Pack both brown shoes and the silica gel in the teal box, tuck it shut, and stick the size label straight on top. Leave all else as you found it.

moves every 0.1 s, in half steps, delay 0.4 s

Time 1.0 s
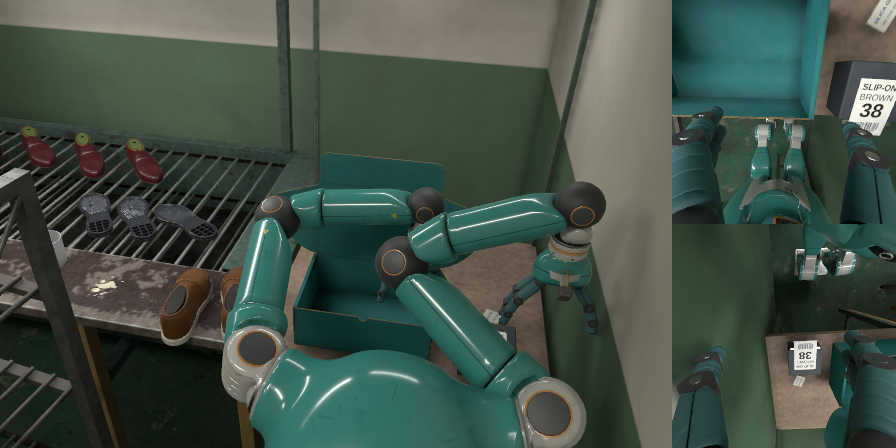C533 R593675441500600499402500522126t500425646i512574647m488574647e530652453 L545707493500600500597500478126t500575645i512426647m488426647e471661501

hold
B500501499
B501505497
B501511495
B502516492
B502521490
B503525488
B503528486
B504531484
B504534483
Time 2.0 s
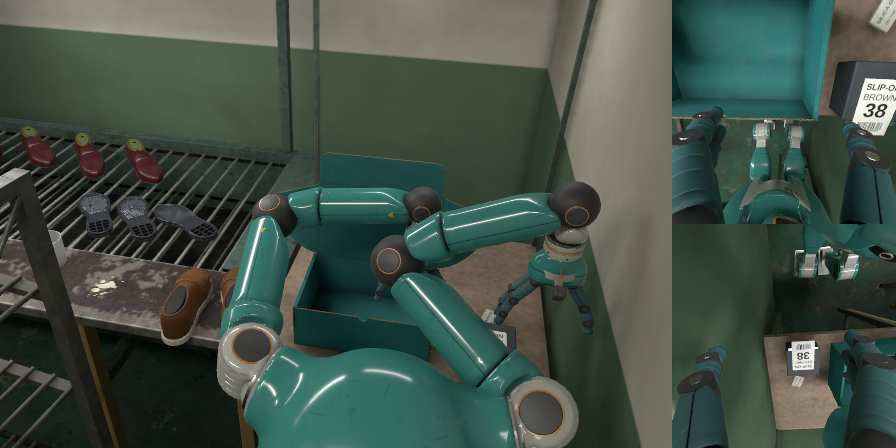C533 R589675442500600499403500523126t500425646i512574647m488574647e525652454 L542707494500600500597500476126t500575645i512426647m488426647e468661504

B504535482
B504536482
B505536482
B505535483
B504533483
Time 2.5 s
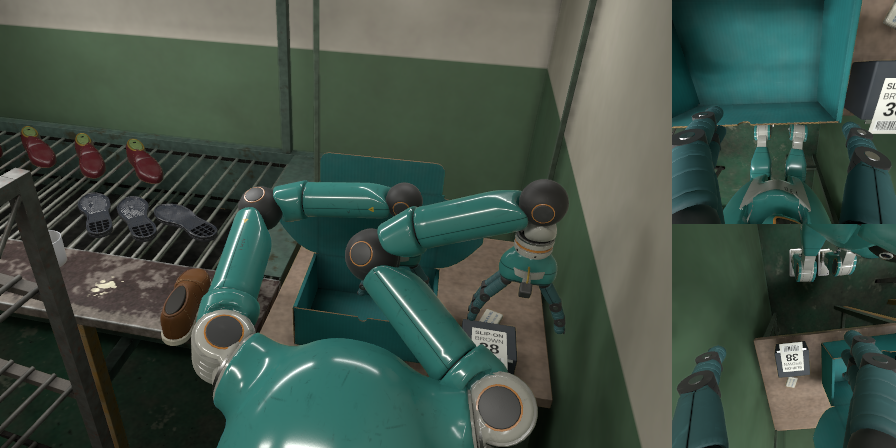C533 R578675443500600499404500528126t500425646i512574647m488574647e515652459 L534707498500600500596500471126t500575645i512426647m488426647e461661511

B503530484
B503528486
B503525488
B503520490
B502516492
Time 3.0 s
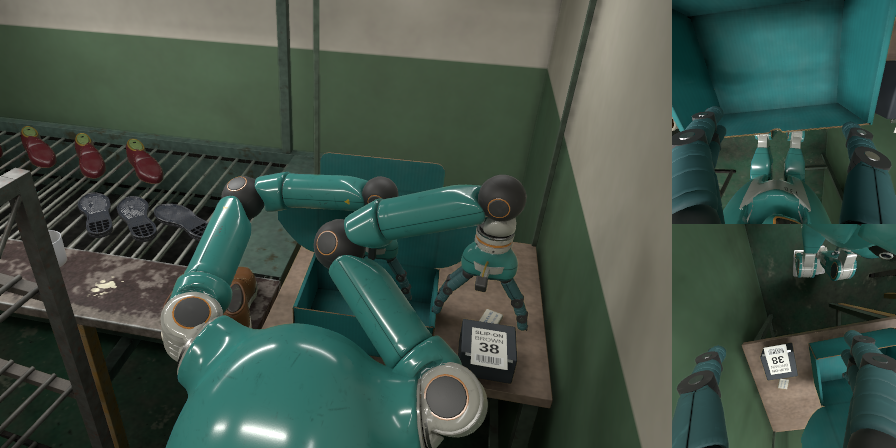C533 R563675446500600499406500535126t500425646i512574647m488574647e502652466 L522707504500600500593500464126t500575645i512426647m488426647e451661522

B501511494
B500506497
hold
hold
hold
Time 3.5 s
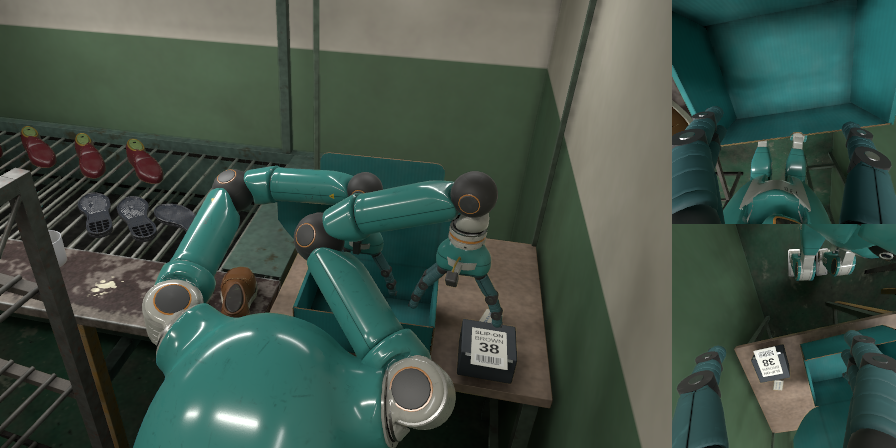C533 R553675448500600499408500539126t500425646i512574647m488574647e492652471 L515707508500600500592500460126t500575645i512426647m488426647e444661530

hold
hold
R500496500 L500496500
R500488498e502490500 L500486500e502496500
R500474498e500478498 L500472500e502488498
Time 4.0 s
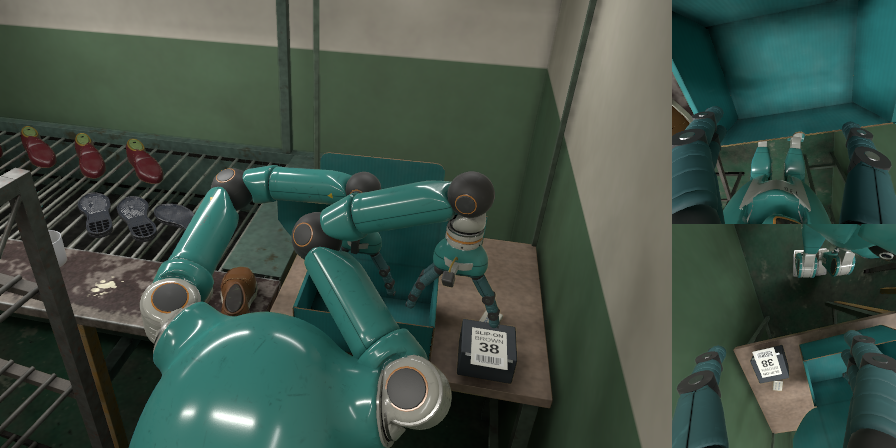C533 R552675448500600499408500539126t500425646i512574647m488574647e492652471 L515707508500600500592500460126t500575645i512426647m488426647e444661530

R500462498e500466494 L500462498e502480496
R498458498502500500500e498462494 L500458498502500500500e502476496
R500454500e499458492 L500454500e500466494
R500462500e496462494 L500460500e498466494
R500464498500500500500e496464494 L500462500500500500500e496466494
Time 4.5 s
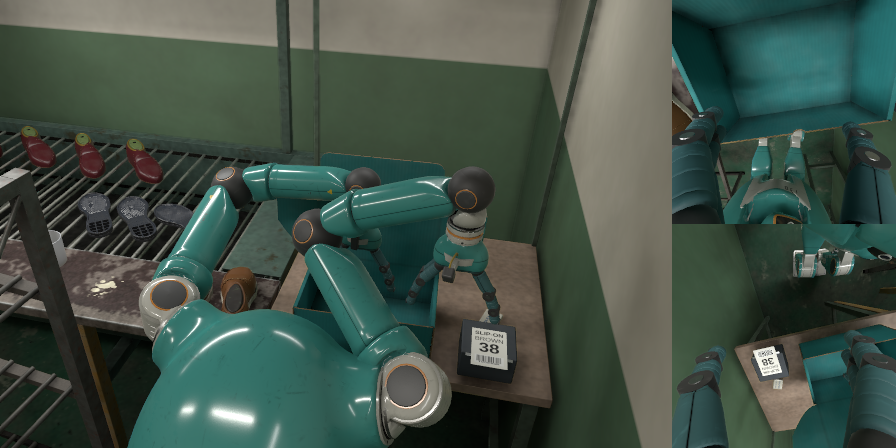C533 R552671448500600499408500540126t500425646i512574647m488574647e492649471 L515703508500600500592500460126t500575645i512426647m488426647e444660529

R500464498e495462492 L500462500e497464492
R500462500e497462492 L500462498e497462492
R498460500502500498500e497462492 L500460498e497460490
R500460498e495460490 L500460500502500500500e495458488
R500462498e497458490 L500462500e493458487
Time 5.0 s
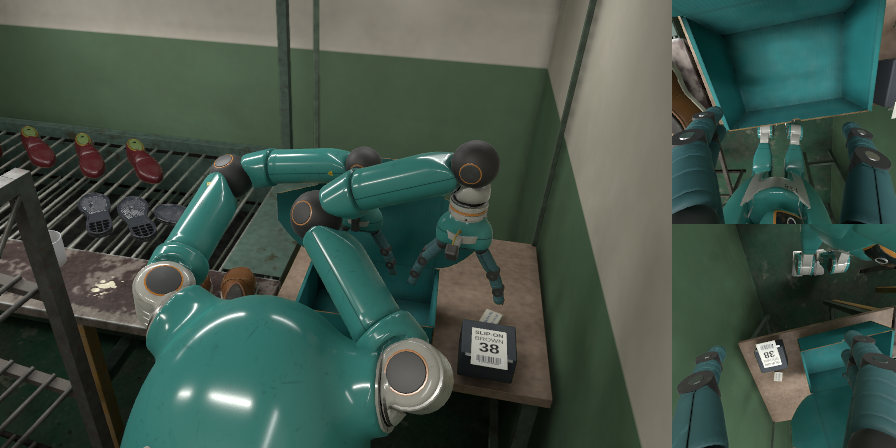C533 R552660448500600500408500539126t500425646i512574647m488574647e492638469 L515691508500600501592500460126t500575645i512426647m488426647e445651528

R500456496502500500500e497454488 L498460500e493456485
R495440488506500498500e492440477 L500454500500500498500e491450481
R490424473512500495500e485428465 L500456498e492450479
R487424467515500493500e481428458 L498462498e494454477
R485428465515500493500e479432456 L498468500e494460475
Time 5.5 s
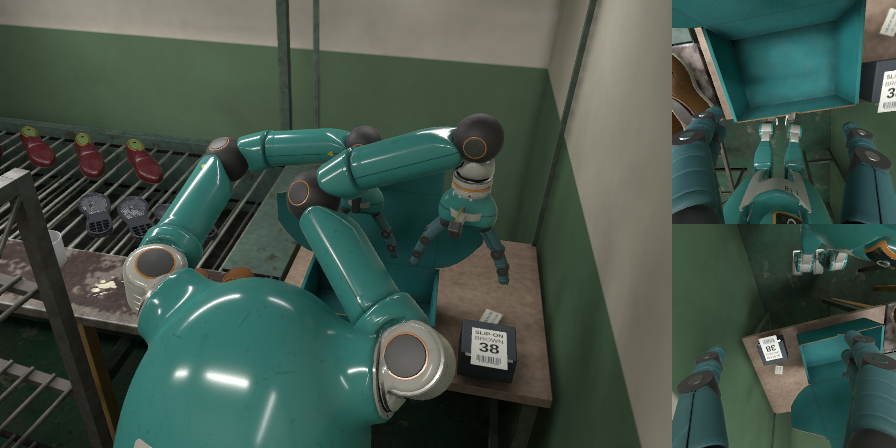C533 R552649447501600501408500540126t500425646i512574647m488574647e491627466 L515680507500600502592500460126t500575645i512426647m488426647e444639525

R485432465515500493500e478436454 L502472502e494462471
R486450471512500495500e479450458 L502486502498500502500e496468470
R493476483e488474475 L500502504496500502500e499490482
R498494496502500500500 L502510504
R500500502500500500500
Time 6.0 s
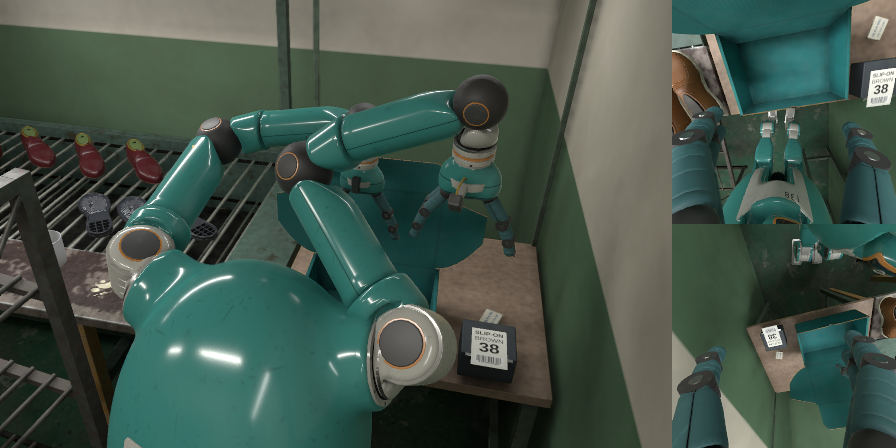C533 R549629441505599512408500540126t500425646i512574647m488574647e487609457 L515668507501600502592500460126t500575645i512426647m488426647e442626519

R500496500
hold
L498494496500500500500
Le498480496
Le493454489
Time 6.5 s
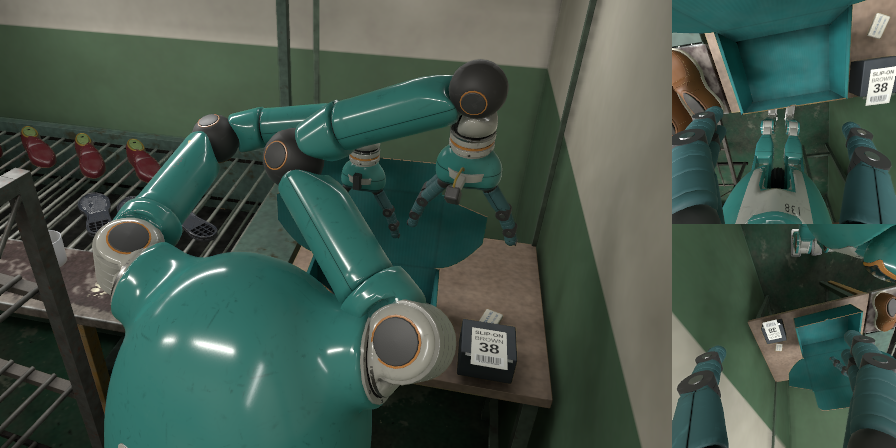C533 R548623437507598517408500540126t500425646i512574647m488574647e484602451 L515669508500600499592500460126t500575645i512426647m488426647e441624515

L500496500e491440483
Le494436479
Le496438478
Le500442476
Le502442470
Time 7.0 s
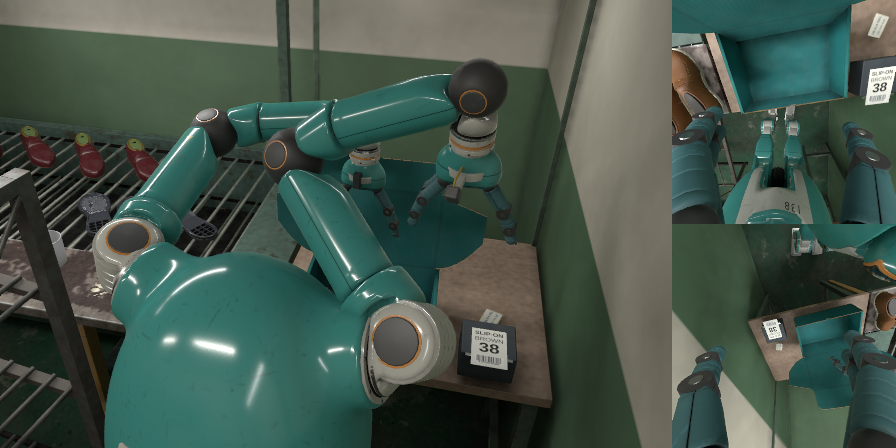C533 R548623437507598517408500540126t500425646i512574647m488574647e484602451 L515668508500600500592500460126t500575645i512426647m488426647e441619514

Le504446468
Le507446464
L502500500e511452465
L502496500e513452461
Le515454457
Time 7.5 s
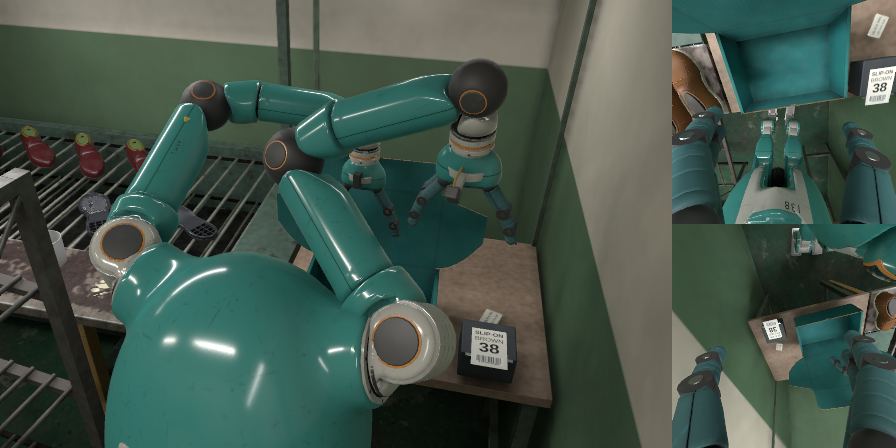C533 R548622437508598518408500540126t500425646i512574647m488574647e484602451 L515668508500600500592500460126t500575645i512426647m488426647e440599505

Le515458457
hold
Le505492490
hold
hold
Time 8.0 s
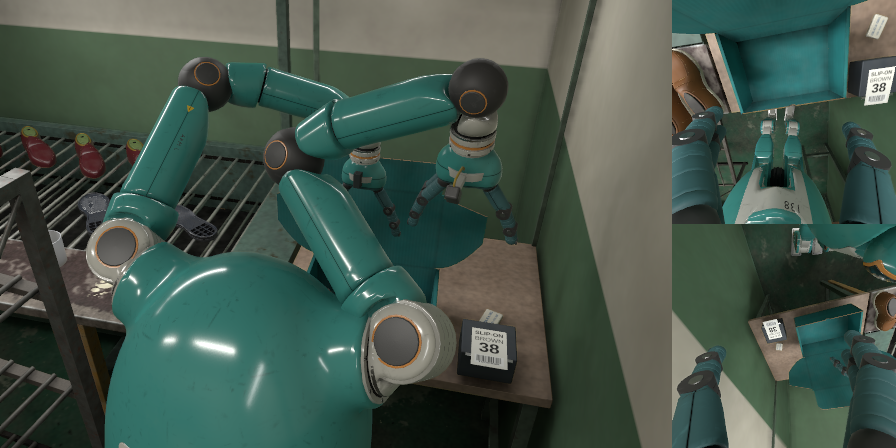C533 R548622437508598518408500540126t500425646i512574647m488574647e484602451 L515668508500600500592500460126t500575645i512426647m488426647e443589497

hold
R516502481490506501500t500502501i500499501m500499501 L492504501500498500500t500499500i500501500m500501500
R531506458480514504500t500506503i500495502m500495502 L484510505498496500500
R543510439467522507500t500503500i500498500m500498500 L477516508496496502500t500496501i500503501m500503501
R550508424457528509500t500507502i500495502m500495502 L471522508496496504500t500497500i500503500m500503500
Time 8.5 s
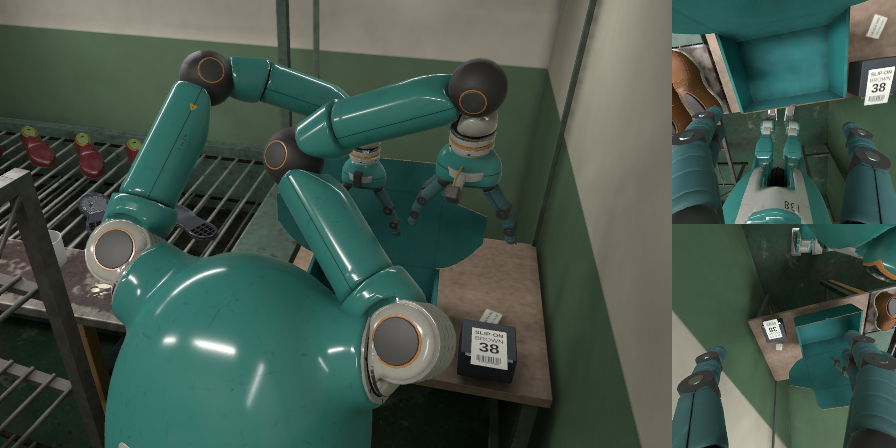C533 R548622437508598518408500540126t500425646i512574647m488574647e484602451 L515668508500600500592500460126t500575645i512426647m488426647e445586493

R545502415451532510500t500499498i500500499m500500499e562492525 L463528509496494504500t500496501i500503501m500503501
R533494412451534510500t500501499i500498499m500498499 L457530513494492504500t500498500i500502500m500502500
R521484415453534510500t500500498 L453530514494490504500t500497501i500502501m500502501
R510476419453534510500t500503499i500498499m500498499 L451534512494490504500t500492502i500506502m500506502
R502466426455534511500t500503499i500497499m500497499 L453532514494492504500t500498499i500503499m500503499
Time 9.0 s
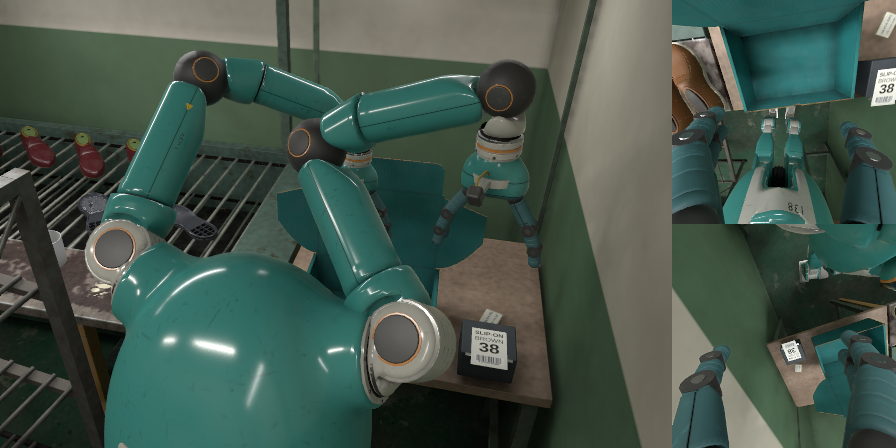C533 R558624421502599489417508555122t500431647i512570648m488570648e499598457 L509672509498600497593500463125t500571646i512429647m488429647e440587496

R493456431455534513500t500504500i500496500m500496500e555506514 L453534512494492504500t500499499
R482450442455534513500t500503500i500496500m500496500e549508512 L453534512494492504500t500500498i500500498m500500498
R476444450455538511500t500503500i500495500m500495500e549512512 L451532514494492504500t500499500i500499500m500499500
R469438461455538509500t500503500 L451532514494492506500t500490502i500508502m500508502
R464436471457538509500i500496500m500496500 L453532512494492506500t500496500i500505500m500505500
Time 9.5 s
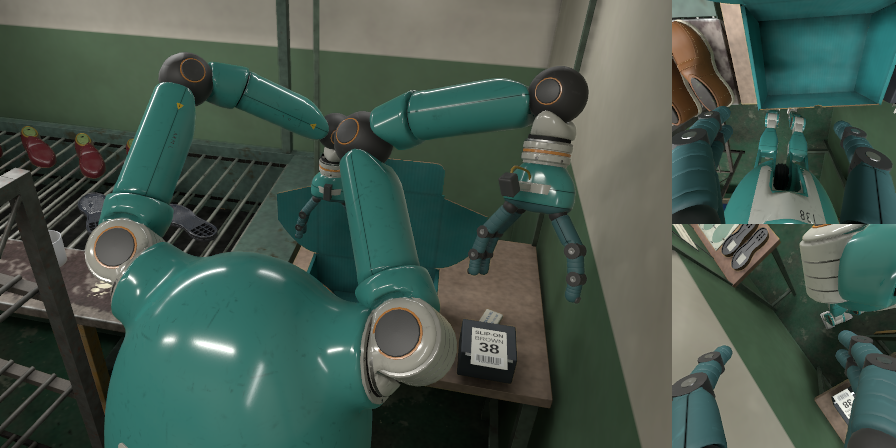C533 R561618400485587453434527570117t500433646i512567647m488567647e513599461 L497680513496600491596501470114t500565647i512434648m488434648e434589500

R461434485455538509500t500503500i500496500m500496500 L453536512494492504500i500503499m500503499
R458432499457540507500i500496500m500496500e541524509 L453534512494490504500i500501499m500501499e464526519
R455430511457540507500t500503500i500496500m500496500e538522507 L453532514494490504500t500500499i500502499m500502499e464528519
R454432520457540507500t500503500i500496500m500496500e538524507 L453532514494492504500t500498500i500504500m500504500e469526516
R453436534458540505500t500503500i500495500m500495500e537528509 L451536512494492506500t500497500e462534519
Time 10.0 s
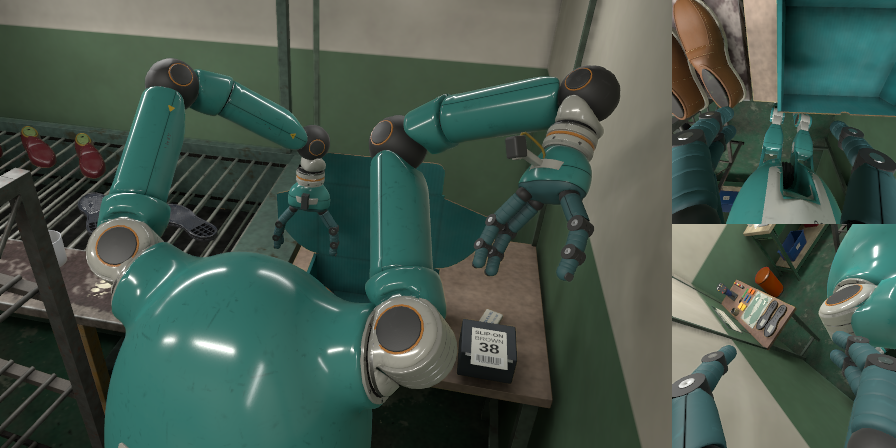C533 R554601387457559432456552573106t500438646i512560647m488560647e527602464 L484689516493599485597503478104t500560647i512439648m488439648e426594505

R454438547460540503500t500507500i500495500m500495500e540530507 L453534512494492504500t500495501i500504501m500504501e461534517
R455442559458542503500t500504500i500495500m500495500e560548507 L451534514494492504500t500499500i500503500m500503500
R457446565458540501500t500507500i500495500m500495500e578560500 L453530514494492504500t500498500i500504500m500504500
R460454577458540501500t500502500i500496500m500496500e573560496 L453534512494490506500t500498499e465536511
R463460585458542501500t500502500i500495500m500495500e569552489 L455534513494490504500t500497500i500504500m500504500e461540511
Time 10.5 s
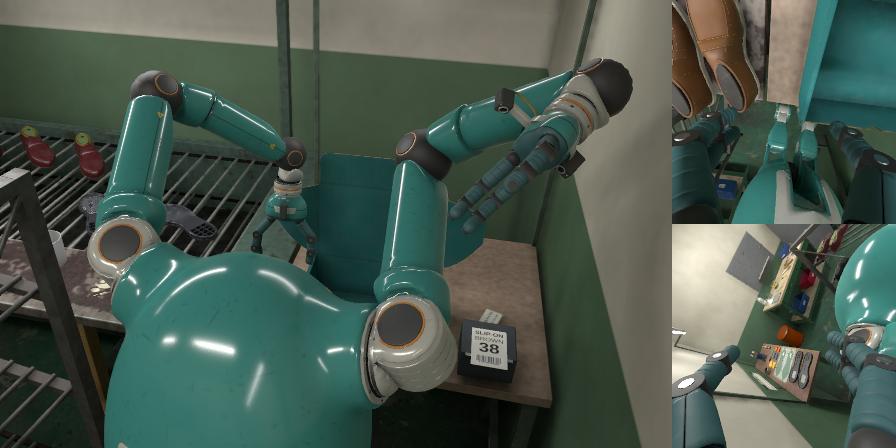C533 R539580392427526437481580556094t500442646i512554647m488554647e540611467 L469700520491597477599506487100t500559646i512442647m488442647e414603511

R467468594458542501500t500502500e561546489 L451534514494492504500t500497500
R470476600458540499500t500504500i500495500m500495500e545536489 L451534514494492504500t500497500i500504500m500504500
R476484604458540499500t500504500e543534485 L453532512494492504500t500497500
R480492607458542499500t500504500i500495500m500495500e554536476 L455530513494492504500t500497500i500503500m500503500e470534504
R487502611458542497500t500504500 L459530511494494504500t500497500e471536506
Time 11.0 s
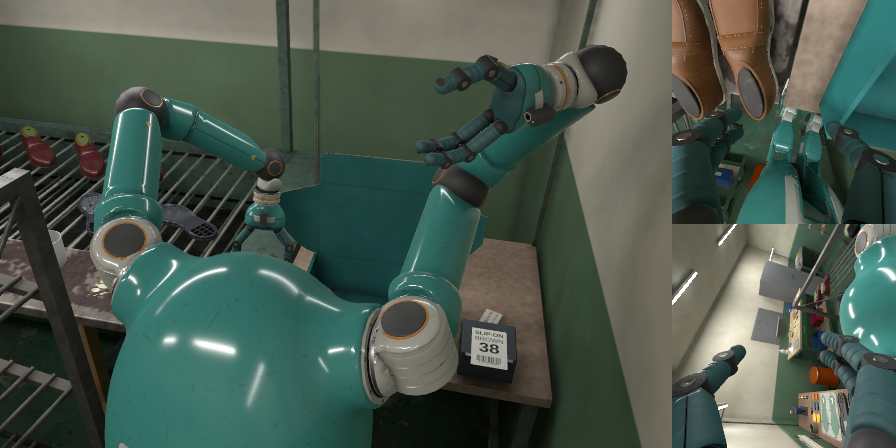C533 R527566413407507464497597524082t500448646i512547647m488547647e558625465 L456709523490595470600509495091t500555646i512447647m488447647e405612513

R491510610460538497500i500495500m500495500 L467524509496494504500t500497500i500503500m500503500e482524503
R497512590468532498500t500504500 L473518508498494504500t500497500e490514501
R499510560478524498500t500504500 L481512507t500496500i500504500m500504500
R502508530488512499500t500505500i500499500m500499500 Lt500498500i500501500m500501500
R501502508t500501500i500499500m500499500 L498502500500500500500t500497500i500503500m500503500
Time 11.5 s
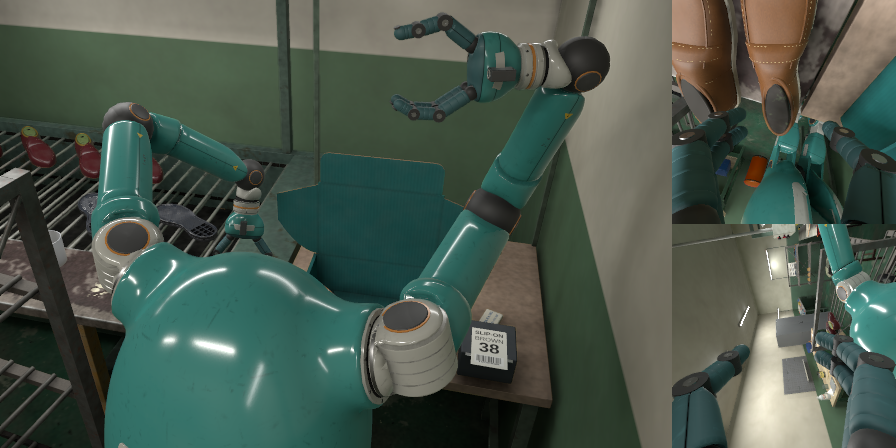C533 R521563440400502496502599488072t500453646i512542647m488542647e568632462 L445717526490593464599511501084t500552646i512451647m488451647e399618514

Rt500504500i500496500m500496500 Lt500500499i500499500m500499500
Rt500502500i500499500m500499500
Ri500501500m500501500 Lt500501500
Ri500502500m500502500
hold
